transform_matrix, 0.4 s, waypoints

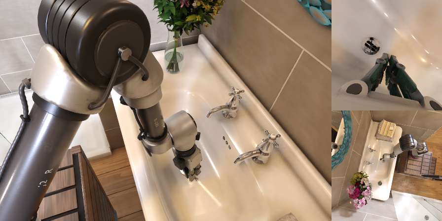R 727 65 773, 20 -16 -97, 38 -90 22, 6. Camera 516 -232 1522, 22 61 -76, 94 -33 1
matrix: 0.904 0.380 0.195 0.727 0.411 -0.898 -0.156 0.065 0.116 0.222 -0.968 0.773; gripper: 0.006

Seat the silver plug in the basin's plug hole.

matrix: 0.947 0.238 0.218 0.746 0.321 -0.765 -0.559 0.060 0.033 0.599 -0.800 0.755; gripper: 0.000
